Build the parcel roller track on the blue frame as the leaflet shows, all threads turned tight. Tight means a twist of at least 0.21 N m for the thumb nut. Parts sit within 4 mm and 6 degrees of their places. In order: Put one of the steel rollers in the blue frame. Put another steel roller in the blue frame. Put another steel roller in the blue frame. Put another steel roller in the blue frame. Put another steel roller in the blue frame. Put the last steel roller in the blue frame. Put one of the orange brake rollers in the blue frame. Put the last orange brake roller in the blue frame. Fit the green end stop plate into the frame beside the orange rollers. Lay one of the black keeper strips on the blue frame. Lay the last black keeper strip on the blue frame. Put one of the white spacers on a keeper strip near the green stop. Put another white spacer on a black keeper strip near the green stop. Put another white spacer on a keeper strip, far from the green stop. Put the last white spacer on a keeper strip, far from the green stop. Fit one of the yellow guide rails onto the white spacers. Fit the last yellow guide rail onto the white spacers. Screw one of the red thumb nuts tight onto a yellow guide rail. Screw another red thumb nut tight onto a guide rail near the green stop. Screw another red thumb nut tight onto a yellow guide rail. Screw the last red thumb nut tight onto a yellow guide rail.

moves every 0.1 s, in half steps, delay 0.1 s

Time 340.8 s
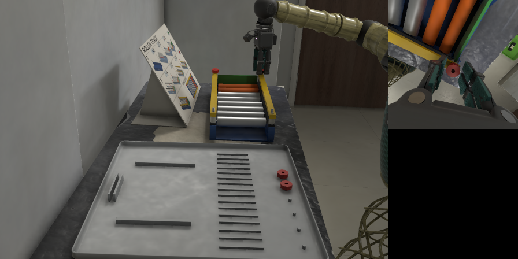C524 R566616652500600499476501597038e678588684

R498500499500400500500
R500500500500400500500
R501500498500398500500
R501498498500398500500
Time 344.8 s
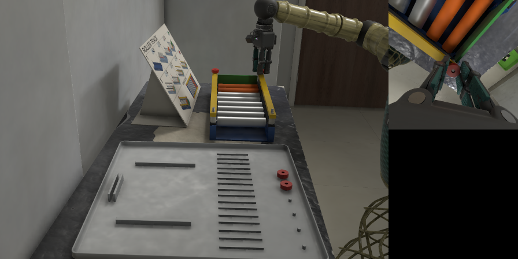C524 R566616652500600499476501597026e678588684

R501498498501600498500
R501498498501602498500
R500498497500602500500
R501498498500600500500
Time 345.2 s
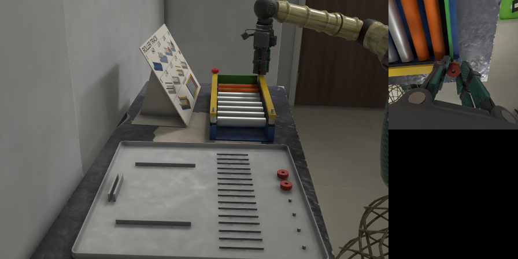C524 R566616652500600499550500587026e679587684

R501498498500600500500
R501496498500602500500
R501496498501602498500
R500496497501602498500
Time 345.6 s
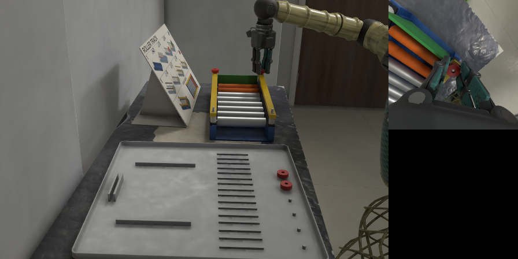C524 R566616652500600499596500528026e679587684

R500496497500602500500
R501496498500600500500
R501496498500602500500
R501496498501600498500
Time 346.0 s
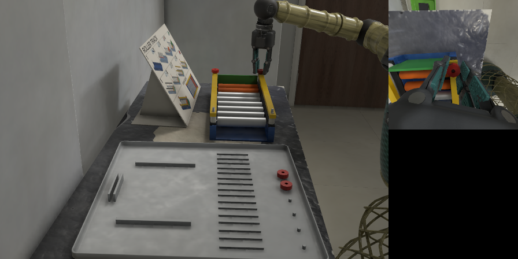C524 R566616652500600499588500453026e679587684

R501496498501570498500
R500496497500528500500
R501496498500506500500
hold
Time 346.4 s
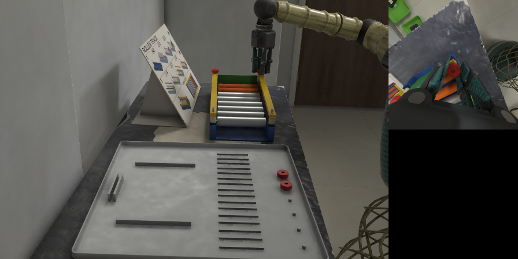C524 R566616652500600499562499421026e678587684

R501496498500500500512
hold
hold
hold
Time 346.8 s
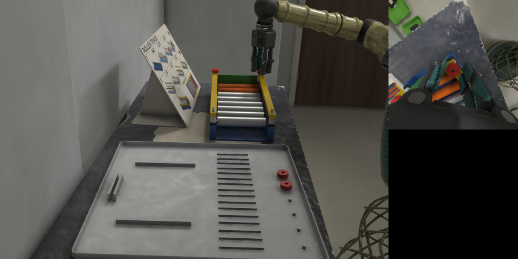C524 R566615652500600499562499421038e678587684

R500500500500498500500
R500500500500470500500
R500500497500430500500
R500498497500404500500
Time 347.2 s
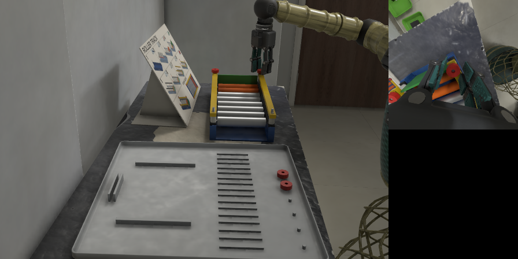C524 R566616653500600499574499432038e679587684

R500498497500398500500
R501498498500398500500
R500498500500400500500
R500500500500398500500
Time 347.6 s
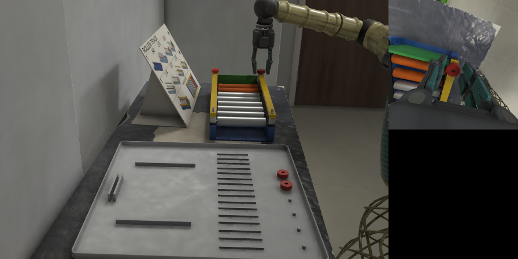C524 R566615652500600500600500502038e678587684

R500500497500398500500
R500498497500400500500
R500498500500398500500
R500500500500398500500
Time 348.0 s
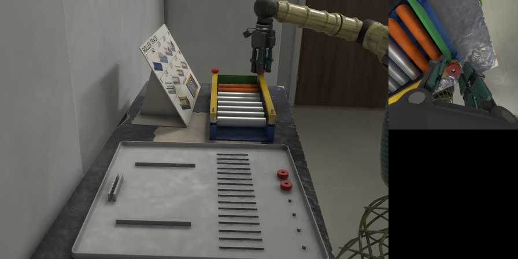C524 R566615652500600500570500571038e678587684

R501500498500400500500
R501498498500400500500
R500498497500400500500
R498498499500398500500
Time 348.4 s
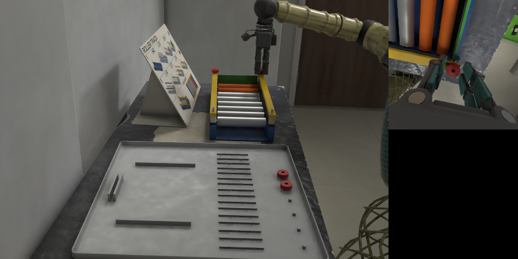C524 R566616652500600500501500600038e678588684

R500498500500400500500
R501498498500400500500
R501500498500398500500
R498500499500398500500
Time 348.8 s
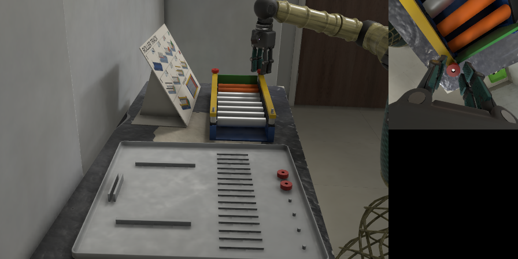C524 R566616652500600500431500572038e678588684

R498498499500400500500
R501498498500400500500
R501500498500398500500
R501500498500398500500
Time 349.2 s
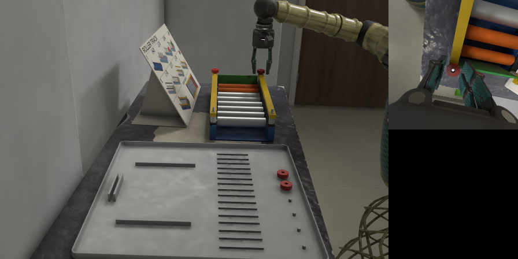C524 R566616652500600500400500504038e678588684

R501498498500400500500
R501498498500400500500
R498500499500398500500e497494500
R498500499500400500500
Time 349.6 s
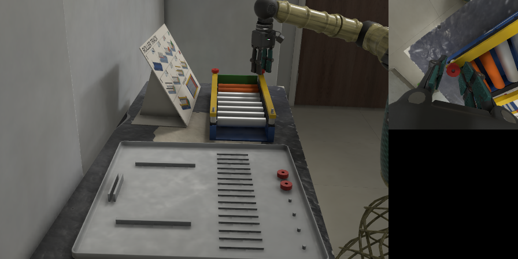C524 R566615652500600500425500433038e678589684

R501498498500400500500
R501498498500398500500
R501500498498414499500
R498500499500454500500
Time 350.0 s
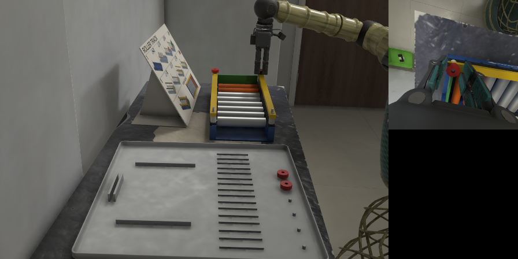C524 R566616652500600500492500400038e678588684

R500498500
hold
hold
hold
R500500497500500500462
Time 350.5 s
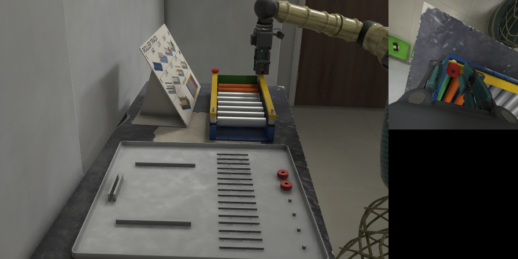C524 R566616652500600500504500400038e678588684

hold
hold
hold
R501498498500504500500
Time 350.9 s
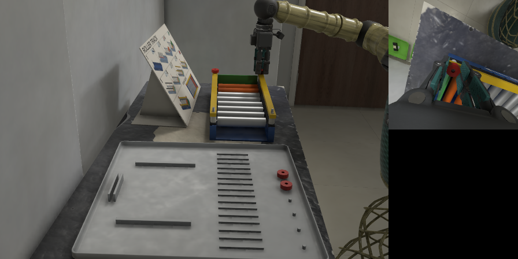C524 R566616652500600500504500400027e678588684

R501498498500536500500
R501498498500574500500
R501498498500596500500
R501498498500600500500
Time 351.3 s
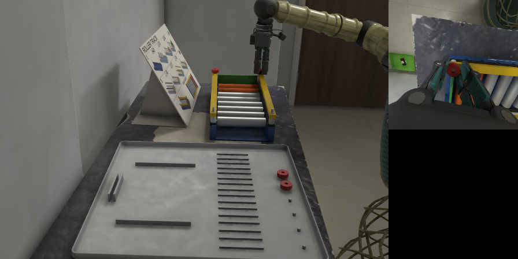C524 R566616652500600500467500406027e678588684

R501498498500600500500
R501498498500600500500
R501498498500600500500
R501498498500602500500
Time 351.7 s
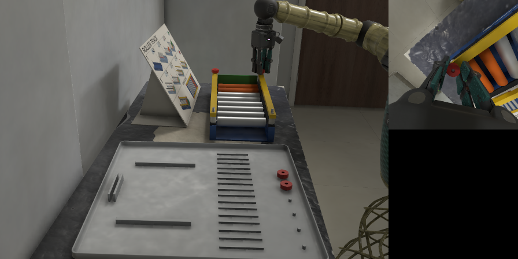C524 R566616652500600500411500455027e678588684

R500498497500602500500
R500498497500602500500
R500498497500600500500
R501498498500600500500
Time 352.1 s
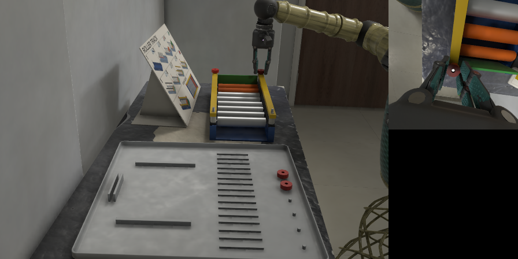C524 R566616652500600500405500530027e678588684

R501498498500600500500
R501498498500602500500e503492500
R500498497500602500500
R500498497500602500500
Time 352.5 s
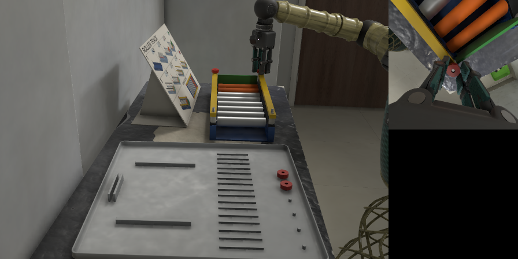C524 R566616652500600499452500588027e679588684

R500496497500602500500
R500496497500600500500
R500496497500600500500
R500496497500602500500
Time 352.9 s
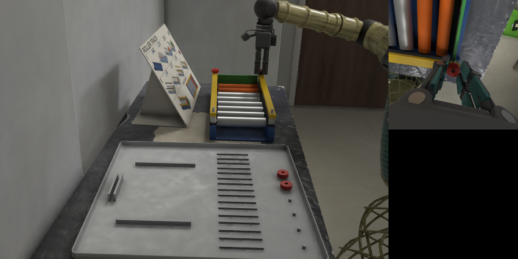C524 R566616652500600500526500596027e679587684

R498496499500602500500
R498496499500602500500
R500496500500602500500
R500496500500602500500
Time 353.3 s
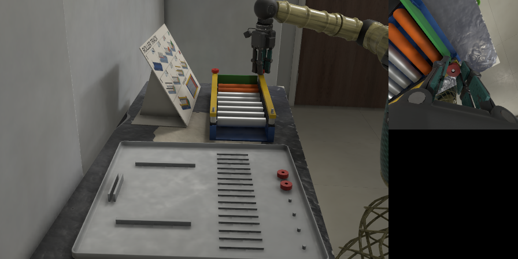C524 R566616652500600500586500551027e678587684

R500496500500602500500
R498496499500602500500
R498496499500602500500
R500496500500600500500
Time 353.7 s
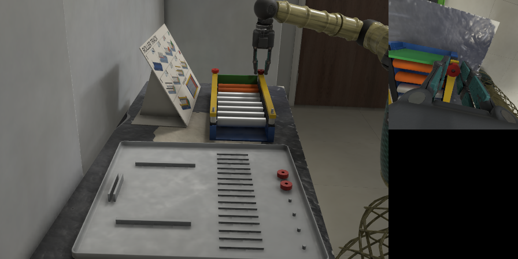C524 R566616652500600499597500476027e679587684

R500496500500600500500
R501496498501582498500
R501496498501542498500
R501496498500512500500
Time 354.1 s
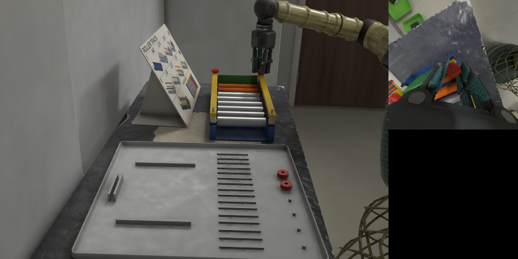C524 R566616652500600500563500422027e679587684

hold
hold
R501496498500500500511
hold
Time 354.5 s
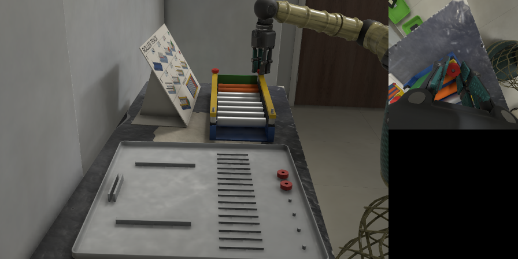C524 R566616652500600499561500421027e679587684

hold
hold
R498500499500480500500
R498498499500440500500
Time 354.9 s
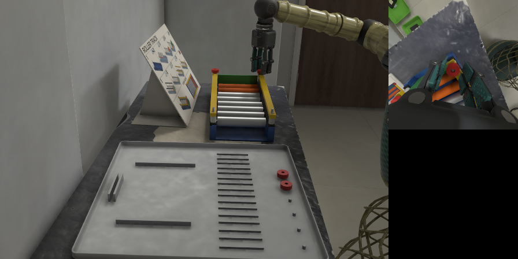C524 R566616652500600499563500422038e679587684

R501498498500410500500
R501500498500400500500
R500500500500400500500
R498498499500400500500
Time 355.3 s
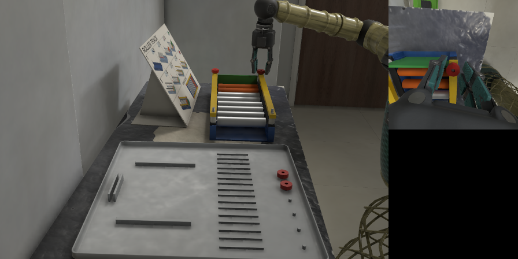C524 R566616652500600499597500477038e679587684

R500498497500400500500
R501500498500400500500
R501500498500400500500
R500498500500400500500
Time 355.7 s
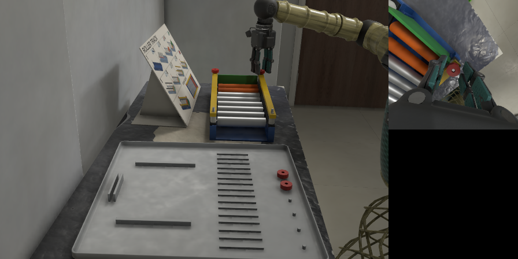C524 R566616652500600499586500550038e678588684

R498498499500400500500
R500498497500400500500
R501498498500400500500e504494501
R501498498500400500500
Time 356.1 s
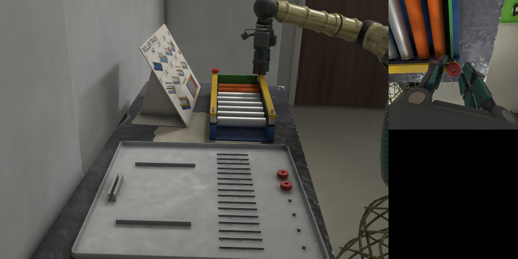C524 R566616652500600499528501596038e678588684

R501500498500400500500
R498498499500400500500
R500498500500400500500
R501500498500400500500
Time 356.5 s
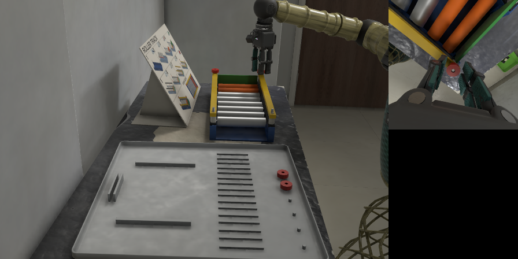C524 R566615652501600500454501589038e678587684

R501500498500398500500
R498498499500400500500
R498498499500400500500
R501500498500400500500
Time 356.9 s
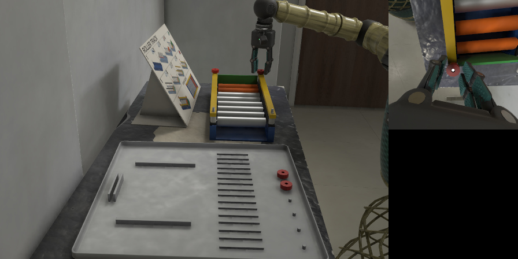C524 R566615652501600500405501532038e678587684

R501500498499400502500
R501498498499400502500
R500498500500400500500
R500498500500400500500
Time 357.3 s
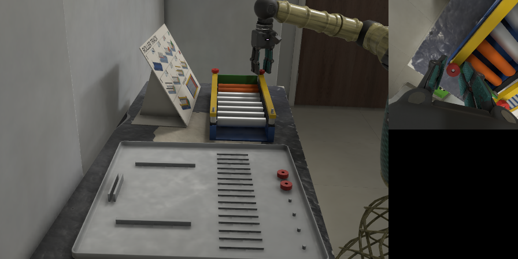C524 R566616652500600499409500458038e678588684

R500498497500408500500
R500498497500442500500
hold
hold
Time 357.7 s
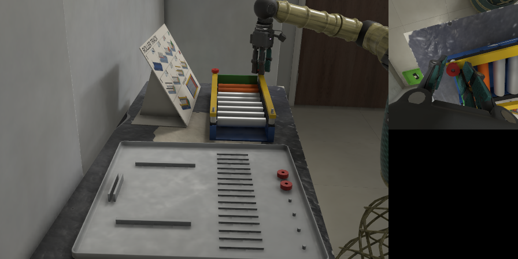C524 R566615652500600499444500417038e678588684

hold
R501500498500500500462
hold
hold
hold
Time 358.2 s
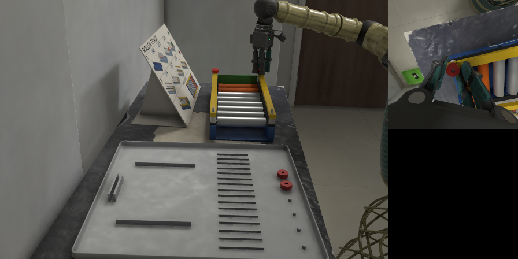C524 R566616652500600499444500417025e678588684

hold
hold
R498498499500524500500
R498498499500564500500
R500498500500592500500
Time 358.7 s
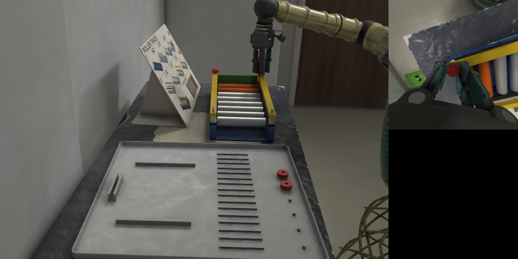C524 R566616652500600499433500425025e678588684

R500498500500602500500
R500498500501602498500
R500498500501602498500
R498498499503602500500
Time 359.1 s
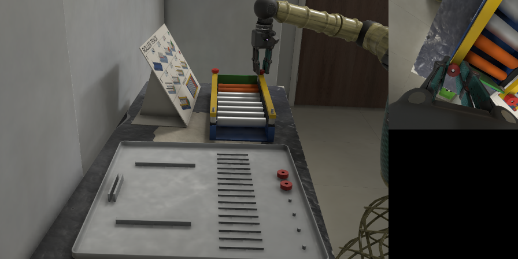C524 R566616652500600499400500492025e678588684

R500498500503602500500
R500498500500602500500
R500498500500602500500
R501498498500602500500
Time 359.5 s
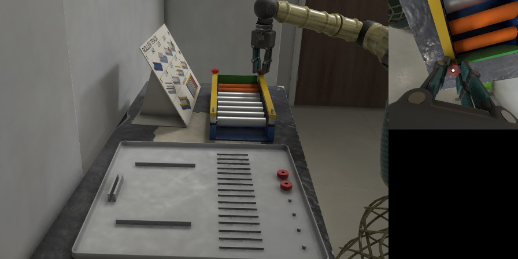C524 R566616652500600499423501563025e678588684

R501498498501602498500
R501498498501602498500
R501498498500602500500
R501498498500600500500
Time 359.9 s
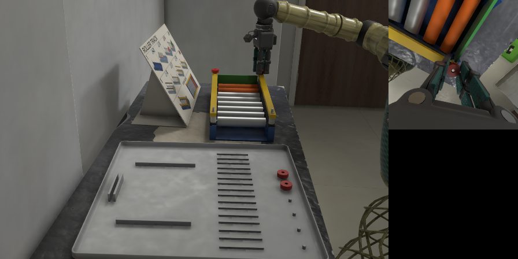C524 R566616652500600499489501599025e678588684

R501498498501602498500e502490501
R501498498501602498500
R501498498501602498500
R501498498501602498500
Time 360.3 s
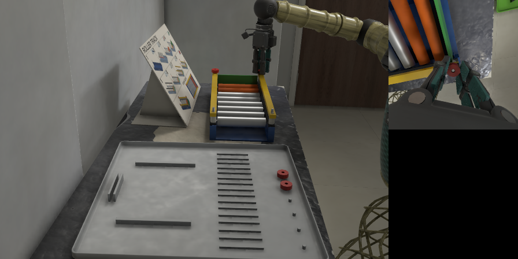C524 R566616652500600499562501579025e679587684

R501498498501602498500
R501498498500602500500
R501498498502604501500
R501498498500582500500
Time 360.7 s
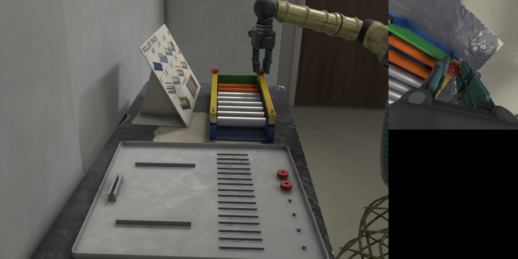C524 R566616652500600499599500515026e678587684

R501498498500542500500
hold
hold
R500498497500504500511
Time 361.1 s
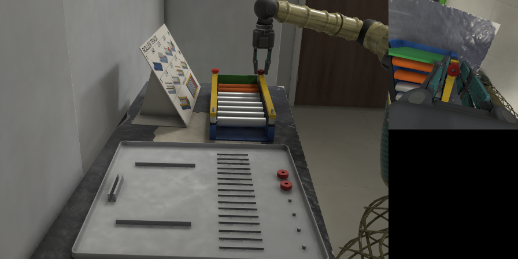C524 R566616652500600499599500489027e679587684

hold
hold
R500498500
R500496500
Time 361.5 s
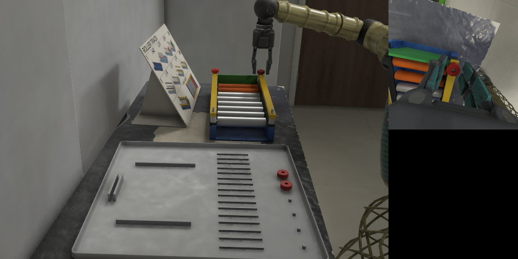C524 R566616652500600499599500488038e679587684

R501490498
R500480497
R499458492500498500500
R499444477500494500500
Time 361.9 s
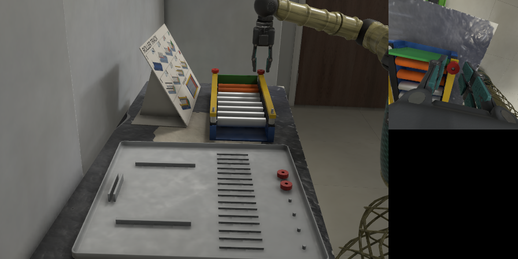C524 R566612652500600499599500487038e678587684

R498452444501484498500
R496468410501476498500
R494484392500470500500
R493494386500468500500
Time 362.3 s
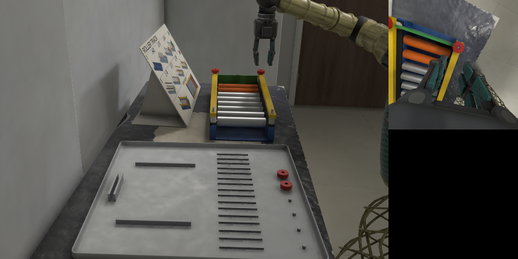C524 R565604638500600500600500501038e671584685

R495498388500468500500
R493500386498466499500
R495502388498466499500
R494502389498466499500
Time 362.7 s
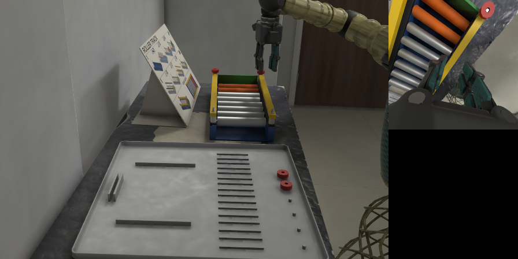C524 R564603614500600501597499526038e657579685

R493498386497466500500
R493498386497468500500
R495500388499468502500e398464480
R493500386500466500500
